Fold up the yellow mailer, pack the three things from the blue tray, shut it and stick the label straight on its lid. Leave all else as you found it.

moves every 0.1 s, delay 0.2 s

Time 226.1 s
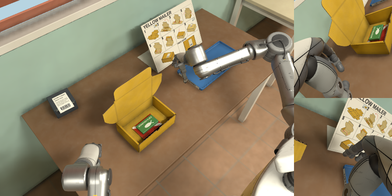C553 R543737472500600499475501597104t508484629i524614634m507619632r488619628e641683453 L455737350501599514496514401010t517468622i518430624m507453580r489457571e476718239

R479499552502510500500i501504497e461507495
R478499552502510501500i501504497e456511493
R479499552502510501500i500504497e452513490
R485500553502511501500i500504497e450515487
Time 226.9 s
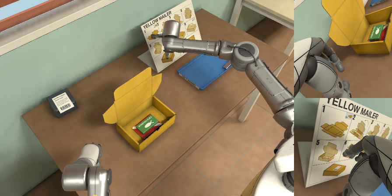C553 R531738518500600498507502600104t508484629i524614634m507619632r488619628e607691446 L455737350501599514496514401010t517468622i518430624m507453580r489457571e477718239

R557505510501511500500i501504497
R557505505500510500500i501504497e545496512
R557506504500509500500i501504497
R557505503500509500500i500504497
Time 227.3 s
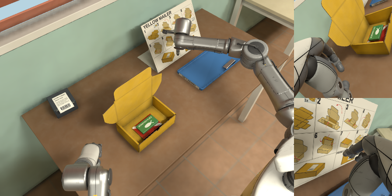C553 R550739524500600500522500597104t508484629i524614634m507619632r488619628e620691451 L456737350501599514496514401010t517468622i518430624m507453580r489457571e477718238

R557505503499510500500i500504497
R557505504499510500500i500504497
R557506504499510500500i500504497
R557505504499510499500i500504497e535498498
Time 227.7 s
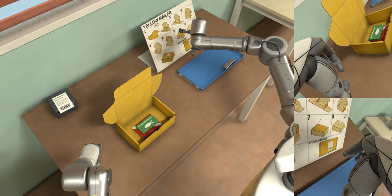C553 R577742526499600501537499593104t508484629i524614634m507619632r488619628e646689455 L455737350501599514496514401010t517468622i518430624m507453580r489457571e477718239

R557505504499510499500i501504497e534496496
R557504503499509500500i501504497e534496495
R557505503499510500500i501504497
R557505504500510500500i500504497
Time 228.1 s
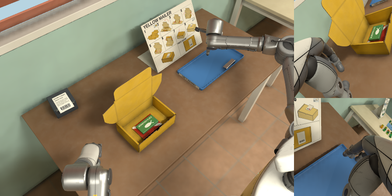C553 R600745528499600500550500587104t508484629i525614634m507619632r488619628e662688453 L455737350501599514496514401010t517468622i518430624m507453580r489457571e476718239

R556507504500510499500i500504497
R551515503500509499500i500504497
R543526503500507500500i500504497
R527540501499504500500i500504497
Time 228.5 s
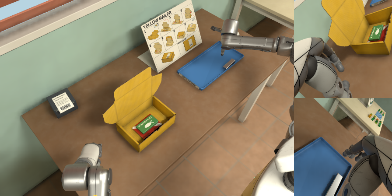C553 R623749530500600501562500579104t508484629i524614634m507619632r488619628e676688450 L456737350501599514496514401010t517468622i518430624m507453580r489457571e476718239

R511546500i500504497e497515504
R502532499i501504497e494510504
R500512499i501505497
Ri501505497
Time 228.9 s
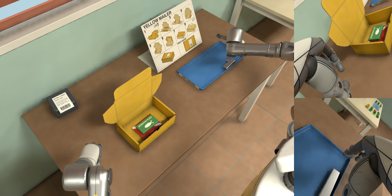C553 R630765530500600499565501576104t508484629i524614634m507619632r488619628e678693450 L455737350501599514496514401010t517468622i518430624m507453580r489457571e476718239

Ri500505497
Ri500504497
Ri500504497
Ri500504497
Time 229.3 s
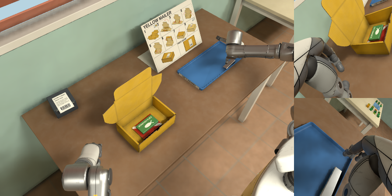C553 R630765530500600500565500576104t508484629i524614634m507619632r488619628e678693450 L456737350501599514496514401010t517468622i518430624m507453580r489457571e476718239

R499498498
hold
Ri501504497
Ri501504497
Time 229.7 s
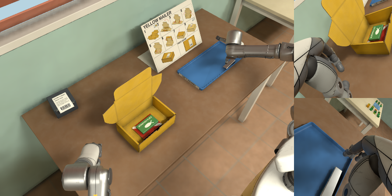C553 R630765530500600500565500576104t508484629i524614634m507619632r488619628e678693450 L455737350501599514496514401010t517468622i518430624m507453580r489457571e476718239

Ri501504497
R500507500i500504497
R498522503501500500500i500504497
R498529504i500504497
R498526502i500504497
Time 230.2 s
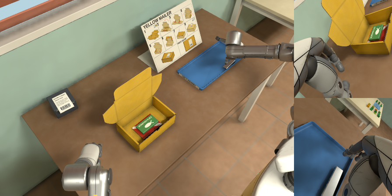C553 R630769531500600500565500576104t508484629i524614634m507619632r488619628e677695451 L455737350501599514496514401010t517468622i518430624m507453580r489457571e476718239

R500519500i500504497
R500515499i500504497
R501510499i501504497
R501504499i501504497
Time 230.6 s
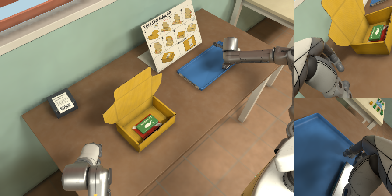C553 R629778531500600500565500576104t508484629i524614634m507619632r488619628e675699452 L455737350501599514496514401010t517468622i518430624m507453580r489457571e476718239

R500500499i501504497
Ri500504497
Ri500504497
Rt500503502i500495501m500497502r500496502
Rt500504503i500494501m500495503r500494503
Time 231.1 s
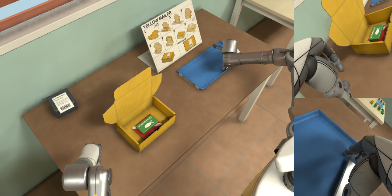C553 R629780531500600500565500576104t508484629i525614634m507619632r488619628e674700452 L455737350501599514496514401010t517468622i518430624m507453580r489457571e476718239

Rt500505503
Rt501505502m500495502r500495501
Rt501507502m500495501r500495500
Rm500495500r500495500
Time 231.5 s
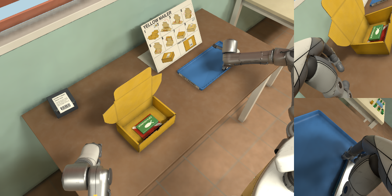C553 R629780531500600500565500576104t509489633i524604637m507614635r488613631e674700452 L455737350501599514496514401010t517468622i518430624m507453580r489457571e476718239

Ri501508498m500495500r500494500
Rt500502500m500494500r500494500
Rt500507501i500503499m500498500r500499500
Rt500520503i500493502m500496501r500497501
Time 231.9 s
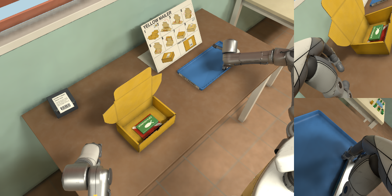C553 R629780531500600500565500576101t509492633i525609636m507609635r488607631e674700452 L455737350501599514496514401010t517468622i518430624m507453580r489457571e476718239

Rt501532503i499486503m500493501r500497501
Rt500531502i500489502m500490501r500494501
R501497499t500528501m500486501
R501492499t499525501i500498501m500483501r501490502
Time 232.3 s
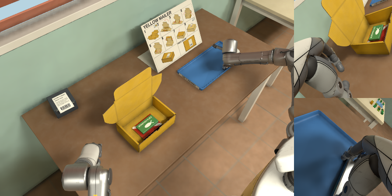C553 R629780531500600501565500576090t510499635i524599638m506613635r488611631e674700452 L455737350501599514496514401010t517468622i518430624m507453580r489457571e476718239

R500483499t499525501i500501500m500482501r501489502
R500472499t498523501i500497500m500484501r501490502e500489499
R500466499t498524501r501491502e500485498
R501463499t498524501
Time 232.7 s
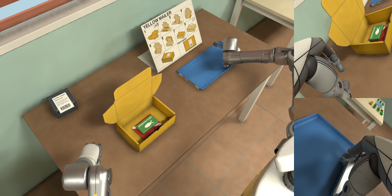C553 R629776531500600501565500576089t510500635i524597639m506612635r488611631e675699452 L455737350501599514496514401010t517468622i518430624m507453580r489457571e476718239

R501470499t498524501
R500484499t498524501r501492502
Rt497524501
Rt497524501m501484501
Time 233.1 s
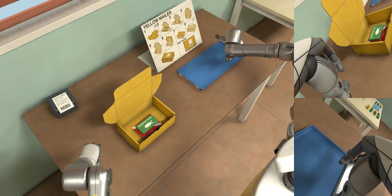C553 R629763531500600501565500576085t510499635i524589640m506612635r488611631e677693450 L455737350501599514496514401010t517468622i518430624m507453580r489457571e476718239

Rt497524501r501493501
Rt497524501
Rt496524501
R501499498t496524501
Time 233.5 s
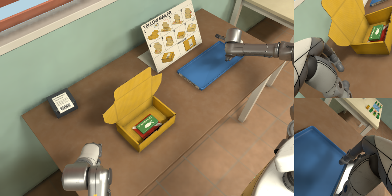C553 R629763531500600500565500576085t510499635i524589640m507612635r489611631e677693450 L455737350501599514496514401010t517468622i518430624m507453580r489457571e476718239

Rt496523501r501492501
R501498499t496523500
Rt496523500
Rt496523500
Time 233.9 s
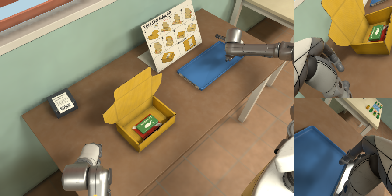C553 R629763531500600500565500576085t510499635i524589640m507612635r489611631e677693450 L455737350501599514496514401010t517468622i518430624m507453580r489457571e476718239

R501495499t496523501
R500475498500499500500t496523501
R498454496500497500500t495523501
R494442493500492500500t495524501r500492502
R490442489500487500500t495524501e507480493
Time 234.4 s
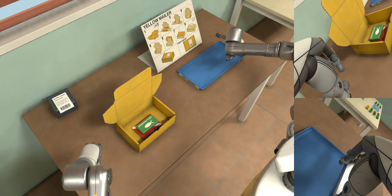C553 R629757531500600500564500577085t510499635i524589640m507612635r489611631e679689449 L455737350501599514496514401010t517468622i518430624m507453580r489457571e476718239

R487444486500483500500t495524501e509481492
R486446484500481500500t495523500e509483492
R485447484500480500500t495523500e507485493
R485446484500480500500t495523500r501493501e504486494
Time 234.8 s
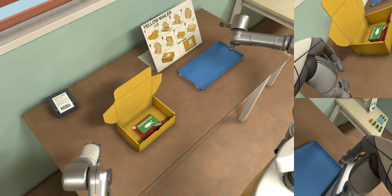C553 R625733527500600501547499588085t510499635i524589640m507612635r489611631e684681445 L455737350501599514496514401010t517468622i518430624m507453580r489457571e476718239

R485447484499480500500t495523501e501487495
R486447484499480500500t495523501e500489496
R484449483500480500500t494523501r501492501e498489497
R483452481500480500500t494523500e495488498
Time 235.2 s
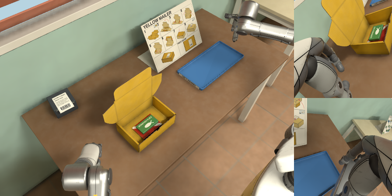C553 R618711520500600500520500598085t510499635i524589640m507612635r489611631e686676442 L455737350501599514496514401010t517468622i518430624m507453580r489457571e476718239

R479459478500480500500t494523500e494488498
R475466475500480501500t494523500e493491500
R471476470500481500500t494523500e493494501
R467485467499481500500t494523500e491495502
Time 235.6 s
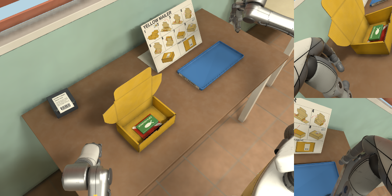C553 R610693512500600501490499600085t510499635i524589640m507612635r489611631e685671441 L455737350501599514496514401010t517468622i518430624m507453580r489457571e476718239

R464492463499480500500t494523500e491496502
R462496461499480501500t494523500e491497502
R461499460500480501500t494523501e488497504
R460500460500480500500t494523501e485497505
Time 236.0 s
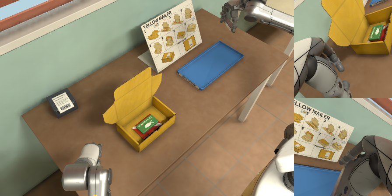C553 R596687498500600501462499593085t510499635i524589640m507612635r489611631e682669441 L455737350501599514496514401010t517468622i518430624m507453580r489457571e476718239

R460500459499480500500t494523500e483496505
R460500459499480501500t494524500i500504499m500484501
R460499460499480501500t494524500
R460500460499480500500t494524500
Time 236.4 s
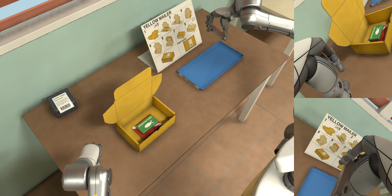C553 R581687483501600501440500580085t510499635i524589640m507612635r489611631e678668443 L455737350501599514496514401010t517468622i518430624m507453580r489457571e476718239

R460500460499480500500t494524500
R460500459499480501500t493524500e471495505
R460500459499480501500t493524500r500492502
R461499460500480501500t493524500
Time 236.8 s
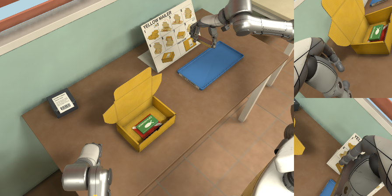C553 R564687467501600501419500559084t510499635i524588640m507612635r489611631e668667445 L455737350501599514496514401010t517468622i518430624m507453580r489457571e476718239

R460500460500480501500t493523500
R460500461499481500500t493523500
R462503462499481500500t493523500r501493501e461499501
R464507463499480501500t493524500e464501500
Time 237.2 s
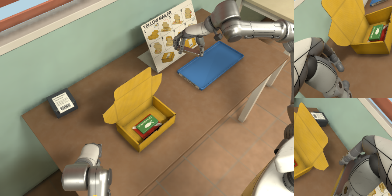C553 R547687450500600501406500533084t510499635i524588640m507612635r489611632e655665447 L455737350501599514496514401010t517468622i518430624m507453580r489457571e476718239

R468514466499480501500t493524500
R472521471500480501500t493524500
R476532476500480501500t493523500
R480539479499480501500t493523500m500483501
